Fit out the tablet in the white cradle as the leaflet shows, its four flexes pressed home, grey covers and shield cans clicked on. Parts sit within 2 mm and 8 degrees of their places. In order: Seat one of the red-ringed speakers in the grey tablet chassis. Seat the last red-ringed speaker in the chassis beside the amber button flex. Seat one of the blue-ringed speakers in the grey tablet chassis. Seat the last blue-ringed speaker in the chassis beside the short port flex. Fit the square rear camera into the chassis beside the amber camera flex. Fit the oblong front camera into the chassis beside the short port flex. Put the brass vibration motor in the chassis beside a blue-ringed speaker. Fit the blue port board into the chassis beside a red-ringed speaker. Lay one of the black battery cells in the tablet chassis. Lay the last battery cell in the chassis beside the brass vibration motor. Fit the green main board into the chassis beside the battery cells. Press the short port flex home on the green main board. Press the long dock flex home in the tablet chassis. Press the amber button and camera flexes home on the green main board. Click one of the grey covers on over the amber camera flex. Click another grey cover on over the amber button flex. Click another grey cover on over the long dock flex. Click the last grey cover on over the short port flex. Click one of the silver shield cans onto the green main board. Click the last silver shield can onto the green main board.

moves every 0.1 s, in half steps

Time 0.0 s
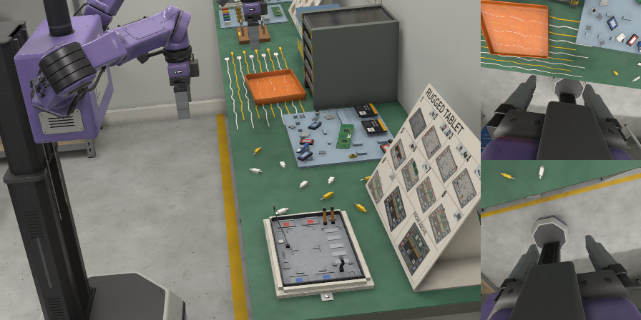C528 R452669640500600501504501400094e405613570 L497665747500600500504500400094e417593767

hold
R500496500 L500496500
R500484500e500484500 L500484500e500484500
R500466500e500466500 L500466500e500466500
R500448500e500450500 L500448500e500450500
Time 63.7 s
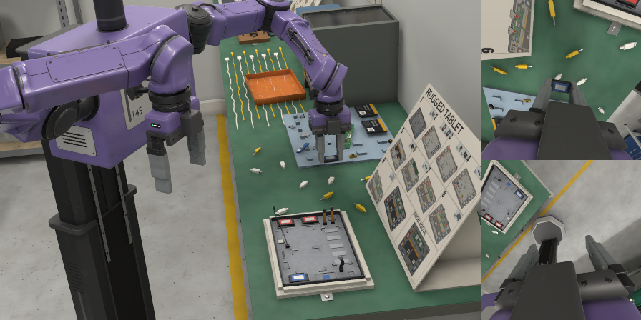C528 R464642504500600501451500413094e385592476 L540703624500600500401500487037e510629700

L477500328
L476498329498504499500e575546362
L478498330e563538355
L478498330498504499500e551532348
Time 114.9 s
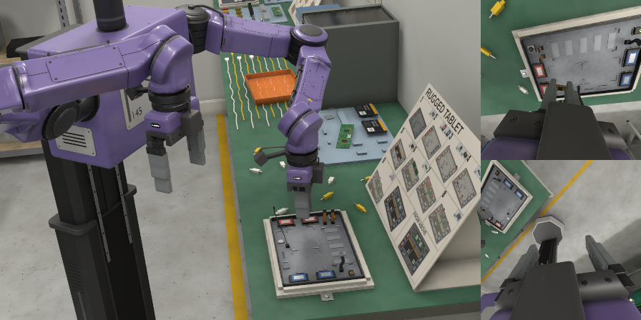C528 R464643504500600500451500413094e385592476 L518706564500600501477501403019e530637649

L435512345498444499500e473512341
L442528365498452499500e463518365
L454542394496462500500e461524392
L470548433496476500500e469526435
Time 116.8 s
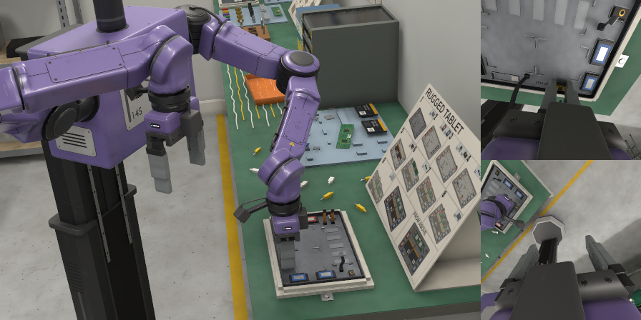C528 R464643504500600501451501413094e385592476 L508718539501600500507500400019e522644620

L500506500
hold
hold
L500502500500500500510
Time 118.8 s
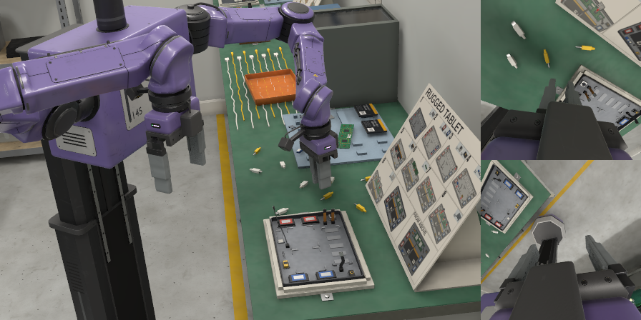C528 R464643504500600501451501413094e385592476 L532706598507600501539498408022e525631679

L513500666500474494500e412470643
L505500665500474494500e395470636
L496500665500474496500
L487502666500474496500
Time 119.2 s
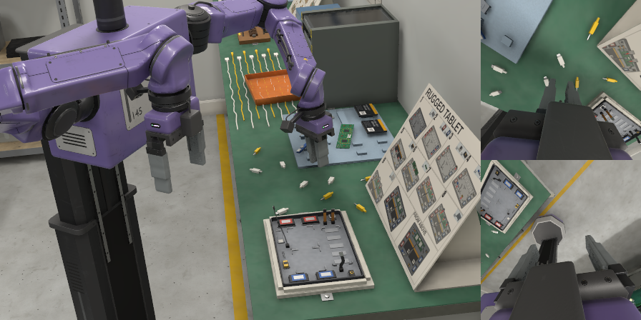C528 R464642504500600501451501413094e385592476 L533706628510599501554495416022e508626702

L480500665500476496500
L472500664500476496500
L465502661500476496500
L461506650500476496500
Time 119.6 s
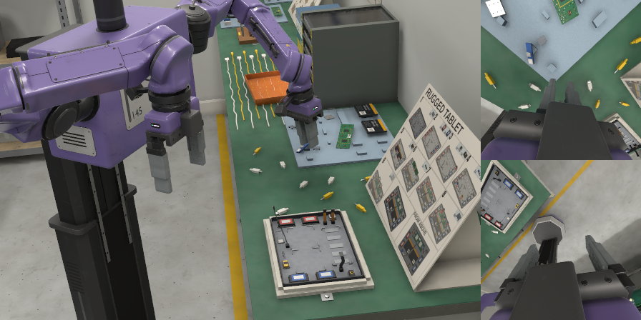C528 R464642504500600501451501413094e385592476 L529706655513599502565493424022e483618717

L461510629500480496500
L470516598502486496500
L480520563501490498500
L491522537
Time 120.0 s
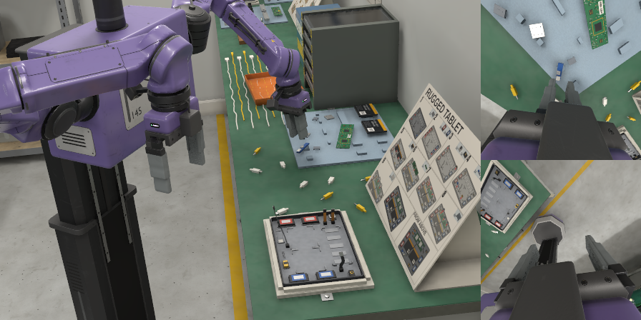C528 R464642504500600501451501413094e385592476 L524709670514599503570492430022e465613721

hold
L499508508
hold
hold
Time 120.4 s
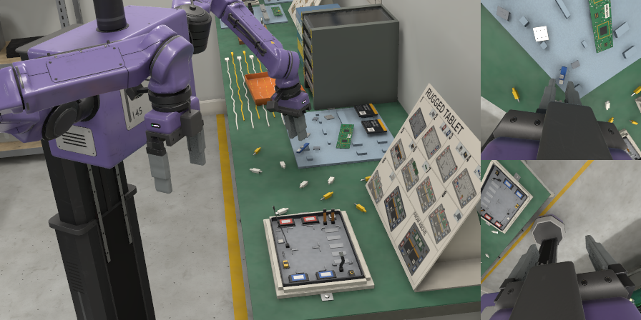C528 R464642504500600501451500413094e385592476 L524710672514599503571492430022e464613721

L500500500
hold
hold
L504512502505500487497
L508524501508502475500
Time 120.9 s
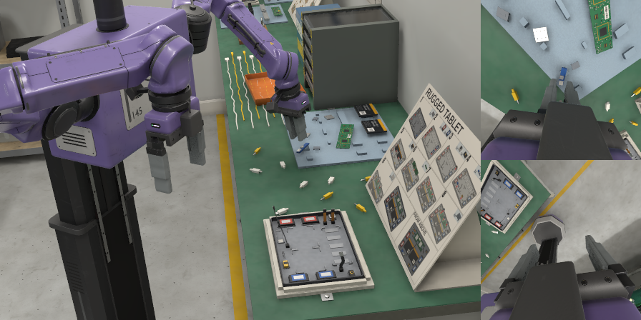C528 R464642504500600501451501413094e385592476 L524711672516599504571492430019e464613721

L511536500510502472500
L513540501507502477500
L513536501504502484500
L510528502503500493500
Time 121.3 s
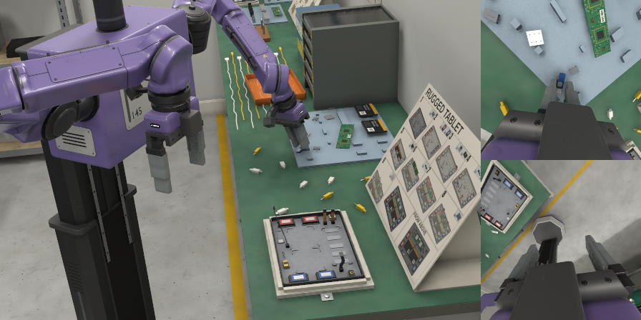C528 R464642504500600501451501413094e385592476 L526717672529595508569485429019e467615721

hold
hold
hold
hold
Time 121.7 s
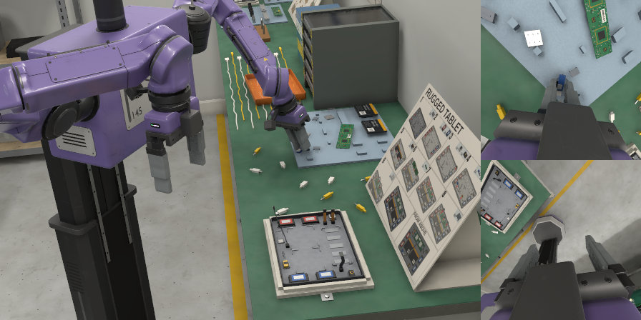C528 R464642504500600501451501413094e385592476 L526719672530595509569485429019e468616720

L500502500500500500489
hold
hold
L500500500
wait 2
L500486504498504504500
